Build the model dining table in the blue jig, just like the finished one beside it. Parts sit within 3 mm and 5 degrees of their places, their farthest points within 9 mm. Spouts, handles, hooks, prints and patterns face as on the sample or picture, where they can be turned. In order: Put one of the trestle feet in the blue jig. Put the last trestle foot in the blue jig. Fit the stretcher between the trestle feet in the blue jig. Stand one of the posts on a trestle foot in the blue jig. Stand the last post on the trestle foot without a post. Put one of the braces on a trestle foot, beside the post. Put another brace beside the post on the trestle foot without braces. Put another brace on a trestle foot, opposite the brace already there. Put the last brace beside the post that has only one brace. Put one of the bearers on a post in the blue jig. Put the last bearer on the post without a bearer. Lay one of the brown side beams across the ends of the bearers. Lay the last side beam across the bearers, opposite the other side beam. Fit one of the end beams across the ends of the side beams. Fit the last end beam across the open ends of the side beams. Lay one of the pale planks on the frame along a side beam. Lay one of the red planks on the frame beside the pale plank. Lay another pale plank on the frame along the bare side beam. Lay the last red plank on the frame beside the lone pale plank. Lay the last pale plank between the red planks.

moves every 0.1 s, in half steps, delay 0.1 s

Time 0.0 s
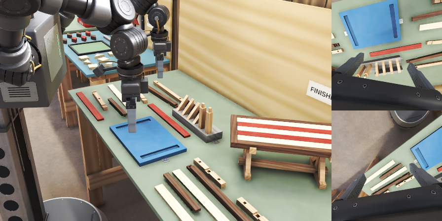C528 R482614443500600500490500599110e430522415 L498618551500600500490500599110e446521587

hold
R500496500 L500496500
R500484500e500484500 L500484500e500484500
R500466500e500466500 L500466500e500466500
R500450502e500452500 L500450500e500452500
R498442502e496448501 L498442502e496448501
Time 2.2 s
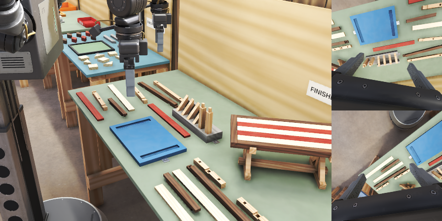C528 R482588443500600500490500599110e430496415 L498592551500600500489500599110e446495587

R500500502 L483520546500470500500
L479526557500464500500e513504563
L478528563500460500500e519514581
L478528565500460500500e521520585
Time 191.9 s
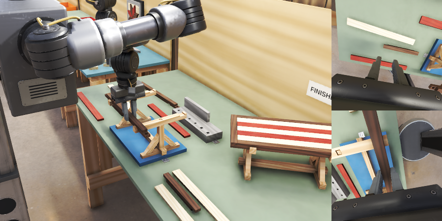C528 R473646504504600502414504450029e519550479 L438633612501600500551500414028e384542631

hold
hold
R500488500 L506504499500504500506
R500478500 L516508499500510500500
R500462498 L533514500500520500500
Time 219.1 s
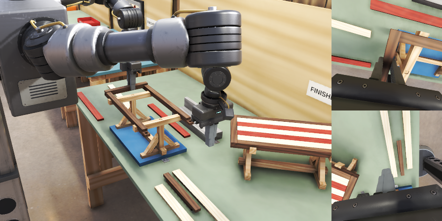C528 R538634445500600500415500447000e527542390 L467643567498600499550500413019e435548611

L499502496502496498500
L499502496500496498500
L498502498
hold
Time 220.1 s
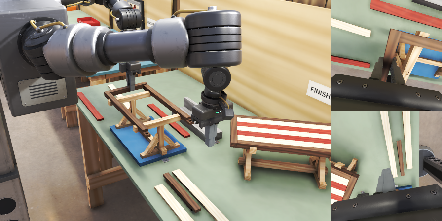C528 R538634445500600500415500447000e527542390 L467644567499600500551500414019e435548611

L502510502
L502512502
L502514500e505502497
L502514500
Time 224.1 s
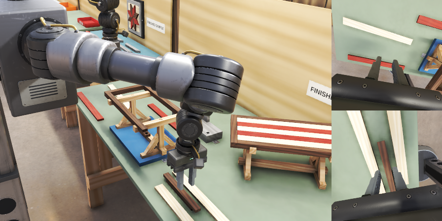C528 R521669440500600500414500449030e529564390 L440634611500600500551500414028e389543631

hold
L499500504
L500500500
hold
hold
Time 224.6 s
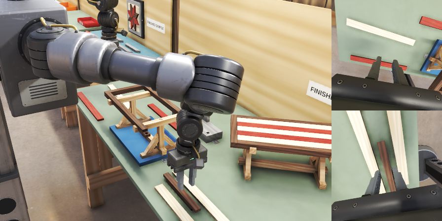C528 R522669440500600500414500449030e529564390 L439634613499600500551500414028e386544631

R498508500
R498518502
R497532504
R497540504
R497542504e497540504
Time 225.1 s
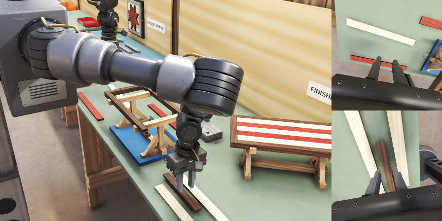C528 R521672440500600500414500449030e529566391 L439634613499600500551500414028e386544631

R498540500e494542499
R500532500e495532495
R500522498
hold
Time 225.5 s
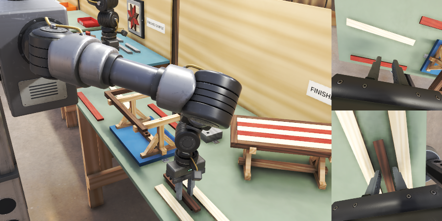C528 R521680441500600500414500449030e528574392 L439634613499600500551500414028e386544631

hold
hold
R500500500500500498470
hold
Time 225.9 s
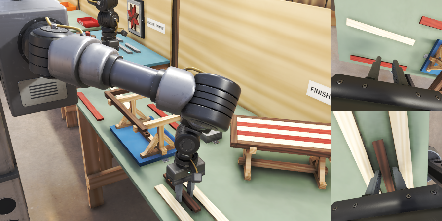C528 R521681441500600500414500449030e528574392 L439634613499600500551500414028e386544631

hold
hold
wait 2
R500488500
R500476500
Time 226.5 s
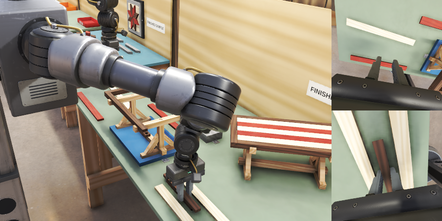C528 R521681441500600500414500449019e528574392 L439634613499600500551500414028e386544631

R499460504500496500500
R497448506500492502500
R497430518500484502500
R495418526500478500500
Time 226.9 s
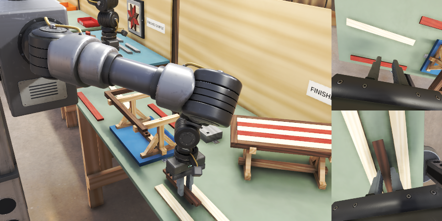C528 R521673441500600500416500446020e529569391 L439634613499600500551500414028e386544631

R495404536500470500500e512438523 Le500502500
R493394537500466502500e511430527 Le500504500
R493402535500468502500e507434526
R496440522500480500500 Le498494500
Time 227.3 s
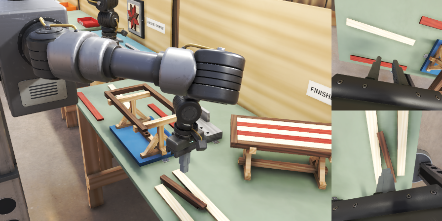C528 R520653448500600500428500430000e530556395 L439634613499600500551500414028e386544631

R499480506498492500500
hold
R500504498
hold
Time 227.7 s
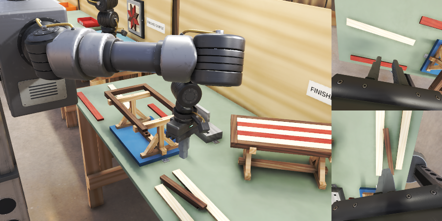C528 R519648450500600500432500426000e531554396 L439634613499600500551500414028e386543631

hold
R500506498500500500528
R504514491500502500500
R507532483500504500500
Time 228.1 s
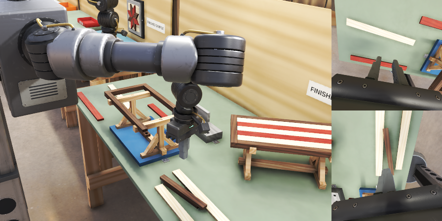C528 R519649450500600500432500426000e531554396 L439634613499600500551500414028e386543631

R511544476500506500500
R511556472500508500500
R514556470500508498500
R511550474500508498500
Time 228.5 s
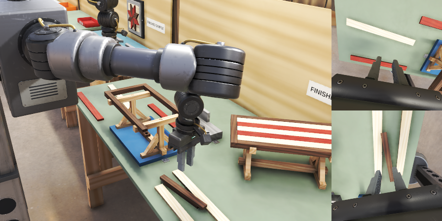C528 R521657446500600499430499429028e530560393 L439634613499600500551500414028e386543631

R508540477500506500500
R507528485500504500500
R504518491
hold
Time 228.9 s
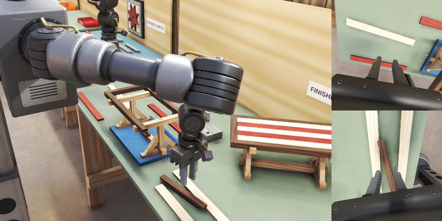C528 R523666441500600499427500432028e528565389 L439634613499600500551500414028e386543631

R500502500
hold
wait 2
R495504503
R490510510
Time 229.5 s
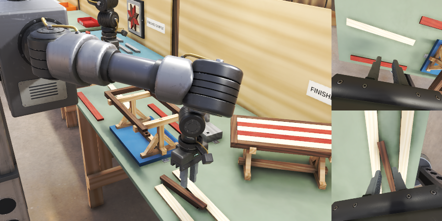C528 R523666441500600500427500432028e528566389 L439634613499600500551500414028e386543631

R480522521
R475530526502500500500
R477538526e510524534
R482542519
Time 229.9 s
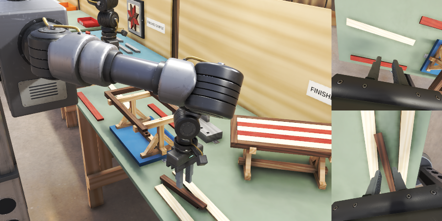C528 R520671445500600500427500432028e530568393 L439634613499600500551500414028e386543631

R490542512
R493538505
R498528500
R500520500
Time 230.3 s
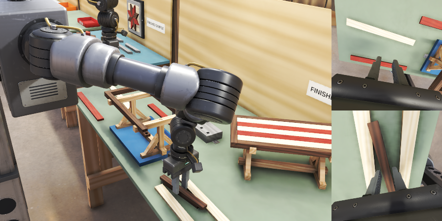C528 R518680447500600500427500432028e531575398 L439634613499600500551500414028e386543631

hold
hold
hold
R500500500500500500472
hold
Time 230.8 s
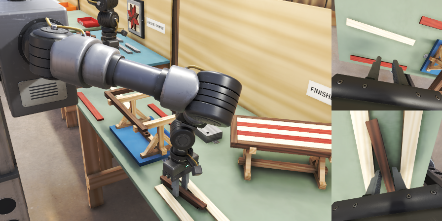C528 R518681447500600500427500432028e530575398 L439634613499600500551500414028e386543631

hold
hold
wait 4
R500488498
R500476500
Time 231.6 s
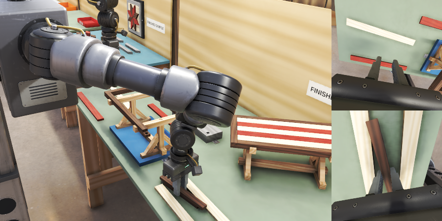C528 R518681447500600500427500432019e530576398 L439634613499600500551500414028e386543631

R500460502500496500500
R497448506500492500500
R495436515500484500500
R491426525500476502500e510448522
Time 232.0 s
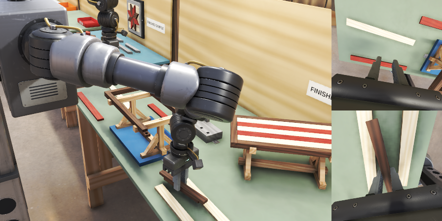C528 R518674447500600501428500430019e531571397 L439634613499600500551500414028e386543631

R489418535498468502500
R489410539498462502500
R488406543500458500500
R488404543500458502500
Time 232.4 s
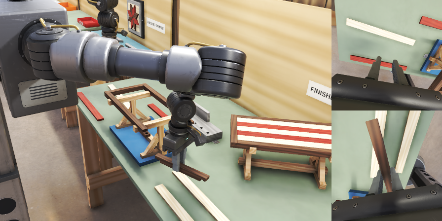C528 R516658453500600500444500417019e533561402 L439634613499600500551500414028e386543631

R488414541500458502500
R488426541500458502500e500440545
R488446541500460500500
R488462541500460500500
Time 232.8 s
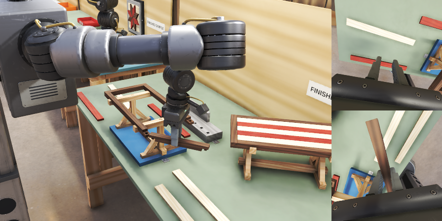C528 R514641461499600500470499405019e534548409 L439634613499600500551500414028e386543631

R488474541500458502500
R488484541500458502500
R488492543500458502500
R486496542502460500500
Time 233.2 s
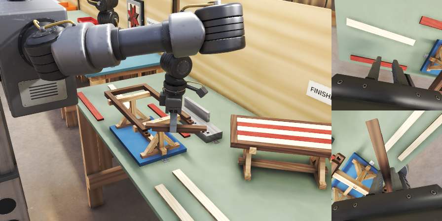C528 R511635469498600499497499400019e534543418 L439634613499600500551500414028e386543631

R486496540502460500500
R488498541502460502500
R488498541500458502500
R488500541500458502500e497494548
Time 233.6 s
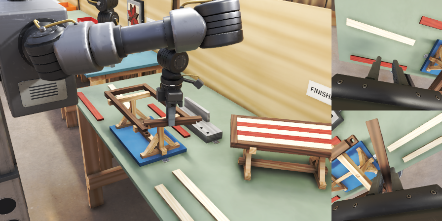C528 R509635478498600499528500404019e534543429 L439634613499600500551500414028e386543631

R489508537502464500500e496498544
R492516529502472500500
R495520517500482500500
R499518506
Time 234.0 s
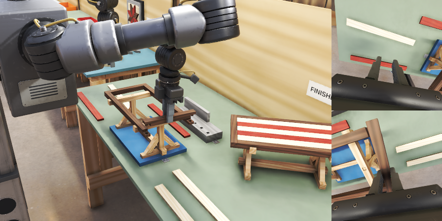C528 R507636485497600499550500413019e534544437 L439634613499600500551500414028e386543631

R500512500
hold
hold
hold
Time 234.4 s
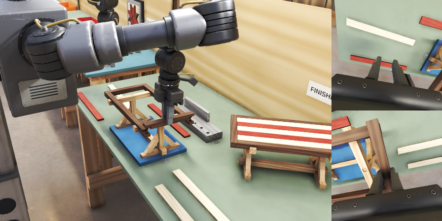C528 R507639485497600498551500414019e534545437 L439634613499600500551500414028e386543631

hold
R500508500
R500516500
R498518500
R500514500
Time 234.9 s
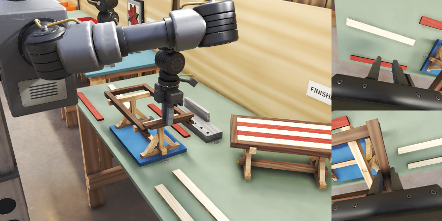C528 R507640486497600498551500414019e534546438 L439634613499600500551500414028e386543631

R500510500
R500506500
R500504500
R502502502
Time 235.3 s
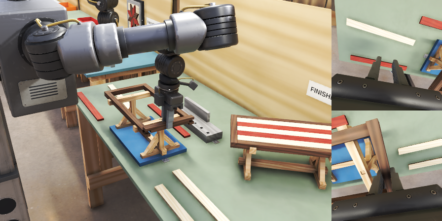C528 R507642486497600498551500414019e534548438 L439634613499600500551500414028e386543631

R502502502
R502502502502500498500
R502504500
R500504500503500496500
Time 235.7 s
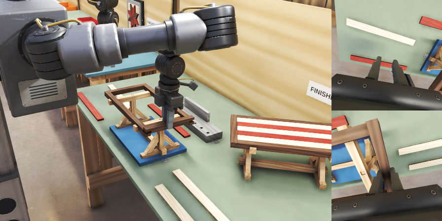C528 R507643486498600499551500414019e534549438 L439634613499600500551500414028e386543631

hold
R496502501501502496500
R496502501
R496502499
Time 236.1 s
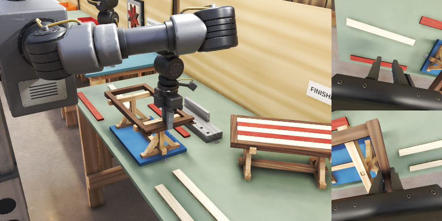C528 R507643486500600500551500414019e534549439 L439634613499600500551500414028e386543631

R498502500
hold
R500502500
hold
hold
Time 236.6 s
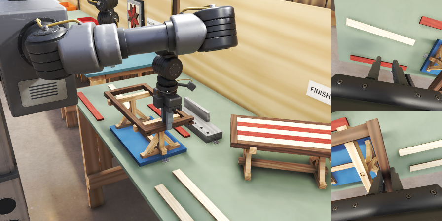C528 R506644486501600500550500414019e534549439 L439634613499600500551500414028e386543631

R500500500500498500500
R500498500502498498500
R500498502
hold
R501500504500498500500
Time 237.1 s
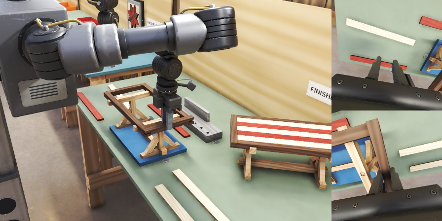C528 R506644486501600501551500414019e534549439 L439634613499600500551500414028e386543631

R502500502500498502500
R500502502
R498502500500500502500
hold
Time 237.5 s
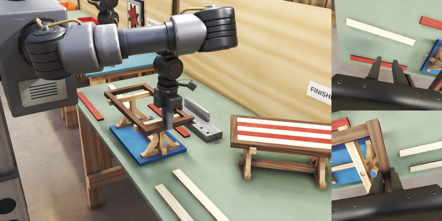C528 R507644486500600501551500414019e534549439 L439634613499600500551500414028e386543631

hold
R500500500500500500500
R502498500502500498500
hold
R504498503
hold
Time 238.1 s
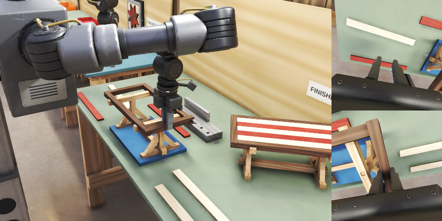C528 R507644486501600501551501414019e534549438 L439634613499600500551500414028e386543631

hold
R500500500
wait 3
R500500498500502500500
hold
hold
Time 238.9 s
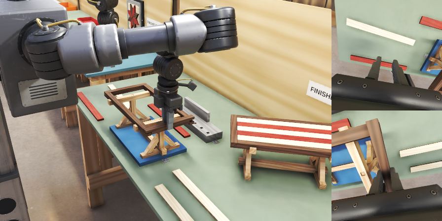C528 R507644486501600502551501414019e534549438 L439634613499600500551500414028e386543631

R500502500498500502500
hold
R500502500498500502500
hold
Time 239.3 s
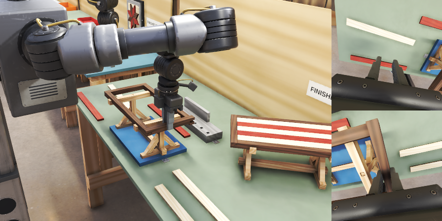C528 R507644486500600501551501414019e534549438 L439634613499600500551500414028e386543631

hold
R500502500500500502500
hold
R500500502500498502500
hold
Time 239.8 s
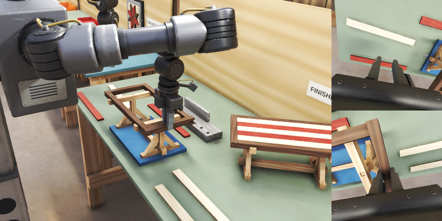C528 R507644486499600500551501414019e534550438 L439634613499600500551500414028e386543631

hold
R500500500
R500500498500502500500
R500500498500504500500
R500500498500502500500
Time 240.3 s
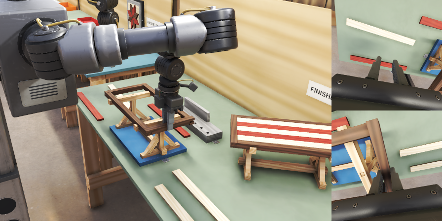C528 R507644487499600500551501414019e534550438 L439634613499600500551500414028e386543631

R500500500
R500500500500498500500
R498500502
hold
hold
